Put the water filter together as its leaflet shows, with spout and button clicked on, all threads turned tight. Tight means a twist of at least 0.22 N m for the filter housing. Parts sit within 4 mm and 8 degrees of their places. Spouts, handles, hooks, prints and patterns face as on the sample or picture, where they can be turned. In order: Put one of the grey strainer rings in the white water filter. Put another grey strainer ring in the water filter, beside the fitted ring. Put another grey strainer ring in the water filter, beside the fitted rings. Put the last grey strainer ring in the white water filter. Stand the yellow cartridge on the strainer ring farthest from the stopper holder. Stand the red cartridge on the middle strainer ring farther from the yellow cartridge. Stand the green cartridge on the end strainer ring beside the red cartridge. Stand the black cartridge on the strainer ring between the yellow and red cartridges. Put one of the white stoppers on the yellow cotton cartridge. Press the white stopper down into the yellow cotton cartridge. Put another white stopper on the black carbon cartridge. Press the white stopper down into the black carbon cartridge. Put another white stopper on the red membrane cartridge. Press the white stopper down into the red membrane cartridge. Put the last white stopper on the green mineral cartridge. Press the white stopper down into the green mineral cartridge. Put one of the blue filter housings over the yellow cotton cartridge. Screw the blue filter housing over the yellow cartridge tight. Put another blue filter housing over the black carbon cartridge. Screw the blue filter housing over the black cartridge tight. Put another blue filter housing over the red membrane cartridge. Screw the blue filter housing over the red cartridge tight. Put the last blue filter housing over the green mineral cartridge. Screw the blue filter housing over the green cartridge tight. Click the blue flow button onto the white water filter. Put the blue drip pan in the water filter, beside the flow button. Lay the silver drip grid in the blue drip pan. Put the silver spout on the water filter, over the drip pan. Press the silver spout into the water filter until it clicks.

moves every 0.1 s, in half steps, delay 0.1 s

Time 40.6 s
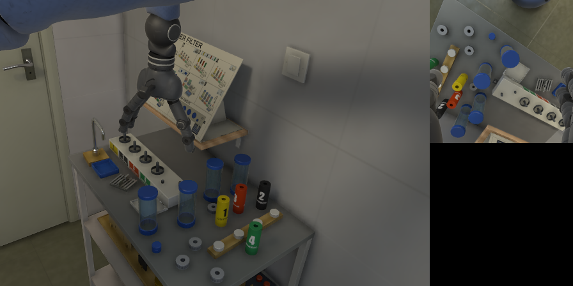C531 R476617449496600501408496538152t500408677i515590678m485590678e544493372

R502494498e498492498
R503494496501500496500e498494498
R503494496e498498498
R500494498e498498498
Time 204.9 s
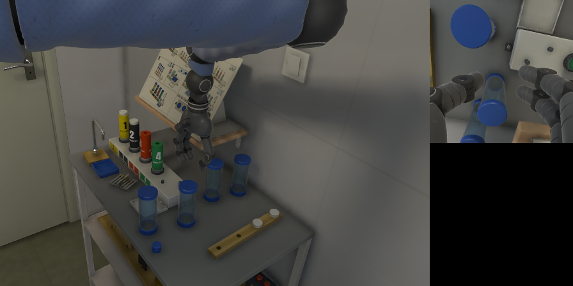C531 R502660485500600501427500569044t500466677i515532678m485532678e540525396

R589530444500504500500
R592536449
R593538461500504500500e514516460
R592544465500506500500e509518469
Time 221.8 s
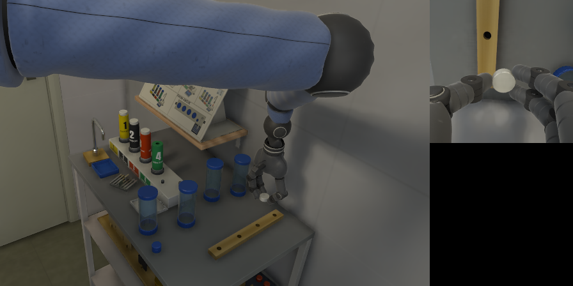C531 R557681478505600507433498575023t500478676i515523677m485522678e546538379

R401438502498496502500t500508497i500494498m500493498
R401440502498496502500
R398444503500496502500t500509497i500493498m500492497e498482514
R396448507500496502500e495478519
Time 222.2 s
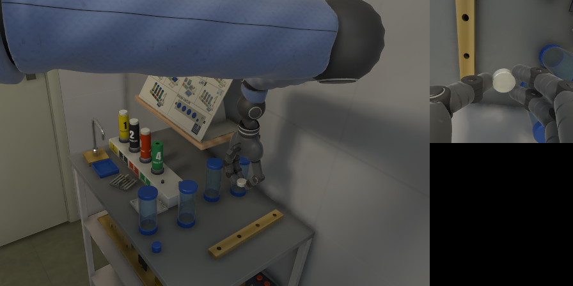C531 R537668478505600507431498572022t500478676i515523677m485522678e547532377

R395452515500496502500
R394456521498496502500t500507498i500495499m500494498
R395466529498496500500t500508497i500494498m500493498
R397468539t500507498i500495499m500494499
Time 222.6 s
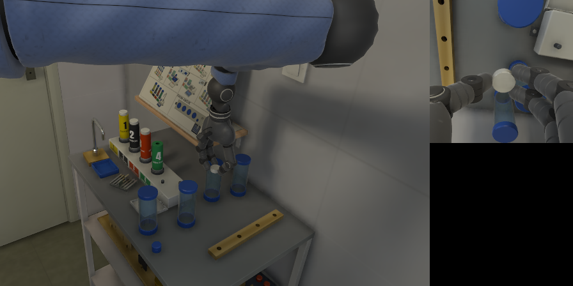C531 R515659482504600507429498570022t500478676i515523677m485521677e545528382

R400474548t500506498i500496499m500495499e471494575
R403476554e465490584
R406480563e459494587
R409484567500500502500e457504587
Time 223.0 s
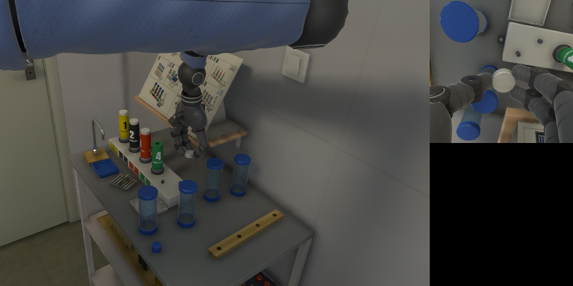C531 R495654493504600507429498570022t500478676i515523677m485522678e539526398

R415486570e453506584
R417488571500502500500e449506585
R421488569e450506582
R430488562502502500500e451506572
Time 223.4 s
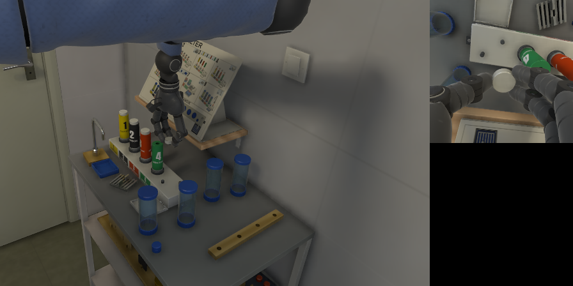C531 R477652508504600506429498571022t500478676i515523677m485522678e529526416

R449488545
R466492527
R484494514
hold
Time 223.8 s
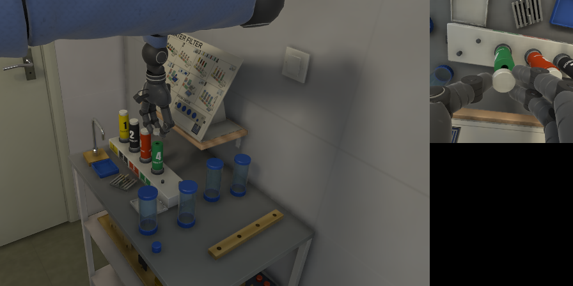C531 R467651517504600507430498571022t500478676i515523677m485522678e521526427

hold
R496498497
hold
hold
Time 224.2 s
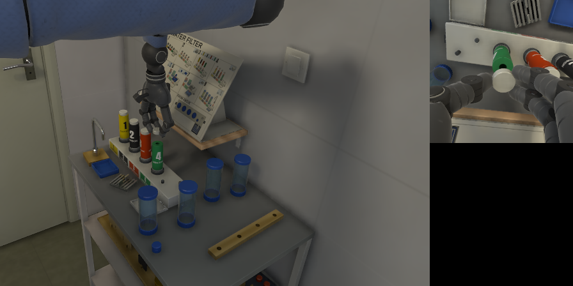C531 R467651517503600507430497571022t500478676i515523677m485522678e521526427

hold
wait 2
R496514499t500513495i500490497m500489496
R496530499t500523490i500483494m500481492
R498532500t500529486i500478491m500476490
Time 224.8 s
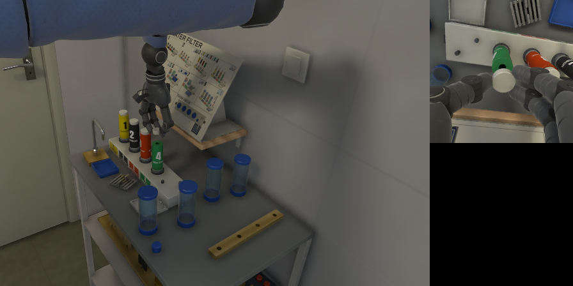C531 R467652517503600507430497571022t500478676i515523677m485521678e520527428

R498522500
R498514500i500478492
R496514497
R496514497
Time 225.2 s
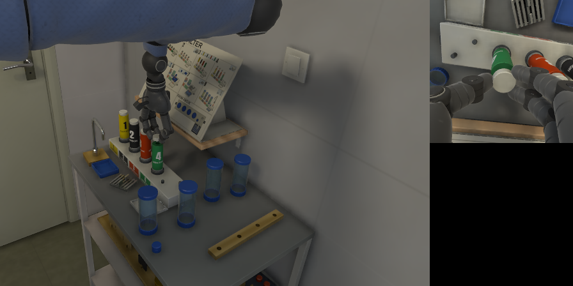C531 R468658517503600507430497571019t500479676i515522677m485520677e520530428

R496514497t500521491i500483494m500483493
R498508500500502500500t500507497i500494498m500494498
Rt500499500i500501500m500501500
Rt500498500i500502500m500502500
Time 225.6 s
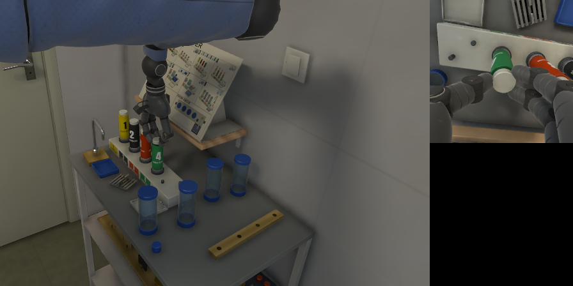C531 R467661517503600507430497571020t500478676i515522677m485521677e519532429

R498496498t500497500i500503500m500503500
R498482498t500497500i500504500m500504500
R496468499t500492500i500507500m500508500e500480502
R489464506498502500500
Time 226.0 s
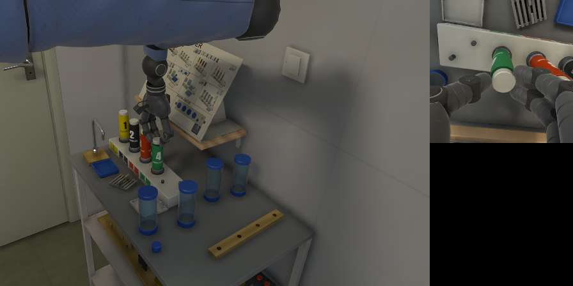C531 R468660517503600507430497572027t500475676i515526677m485524677e520532428

R482470513496502501500t500495501i500503501m500504501
R474482524492500503500
R469494532489500504500
R474508526
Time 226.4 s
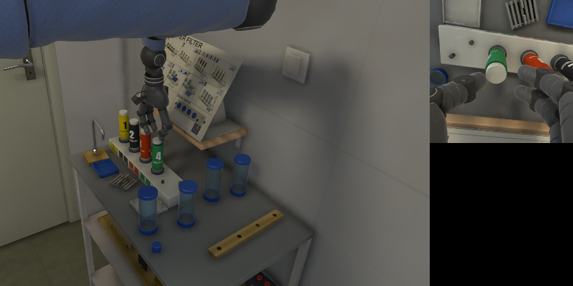C531 R465654520502600504431499572040t500468677i515531678m485530678e517528432

R486518514498500502500
R496522501
R496522497
R496526497500500500500
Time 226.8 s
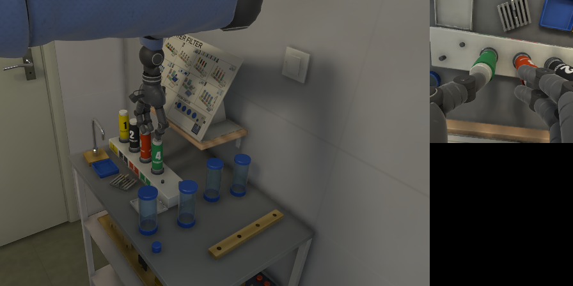C531 R462657524501600500431500572040t500468677i515531678m485530678e512531437

R496530499m500501500
R496530499
Rt500498502
hold
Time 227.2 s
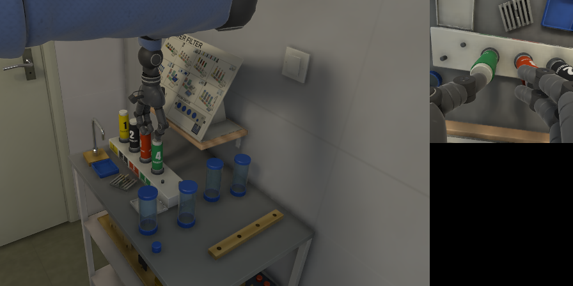C531 R462658524502600499431503572039t500469675i515531678m485531678e509531439

hold
R497510495t500493503i500505500m500505500
R497492495t500482503i500513500m500513500
R497478493505498505500t500478502i500515500m500514500e524490475
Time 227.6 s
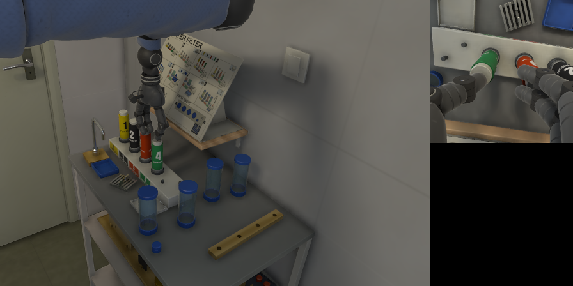C531 R461658524503600498431504572041t500468676i515531678m485532678e509531440

R498470488505494505500t500480500e523482479
R498470471504486503500t500496499
R500476456502478500500t500504499
R503490436500470500500
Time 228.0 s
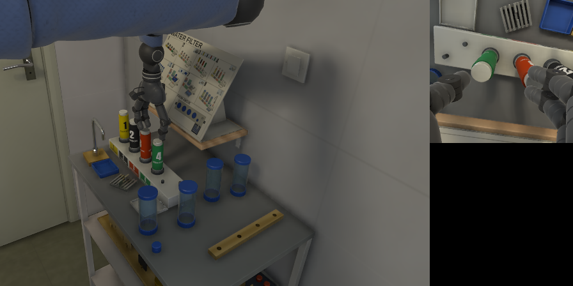C531 R462653522501600500427500569077t500446677i515545678m485545678e513528436

R507498424500464500500
R508504416500462500500t500502500
R509504414498462502500
R507504414498462502500
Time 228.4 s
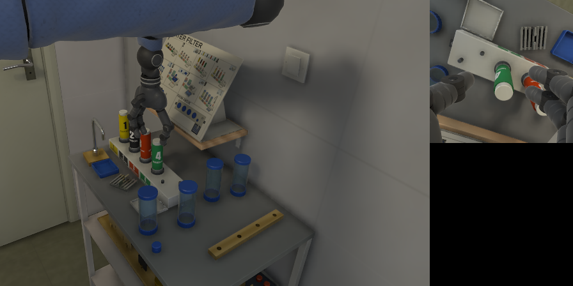C531 R463653507501600501413500549071t500452677i515546678m485545678e522526426

R507506414498462500500e535488453
R505508412498462500500e533486452
R505506414500462500500
R507508414500460500500
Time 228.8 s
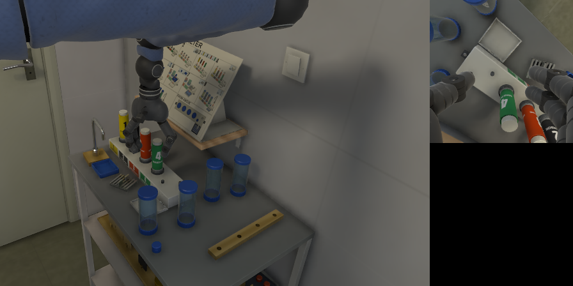C531 R465654489500600501403500523071t500452677i515546678m485545678e530523415

R508506416498460500500
R508506416498462500500
R506506418498464500500e528500446
R505506428500464500500e523500453
